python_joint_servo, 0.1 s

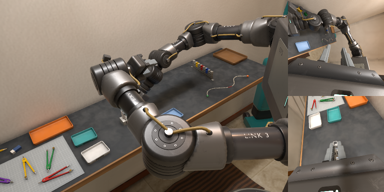R joints 75 36 -92 89 -28 -15 -93, 688 -127 59, 56 52 -64, 67 -74 0, 12. L joints 91 19 -76 73 -50 55 114, 542 -44 339, -42 -86 -29, -60 3 80, 36. Torso joints 709. Camera 397 674 752, 19 -78 -59, -98 -18 -8
right.servo_j([1.313, 0.621, -1.604, 1.550, -0.486, -0.261, -1.618])
right.gripper.move(0.012)
left.servo_j([1.591, 0.326, -1.327, 1.275, -0.868, 0.967, 1.992])
left.gripper.move(0.036)
torso.move(0.709)

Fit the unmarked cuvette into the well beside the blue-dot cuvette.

right.servo_j([1.302, 0.619, -1.607, 1.541, -0.474, -0.259, -1.629])
right.gripper.move(0.008)
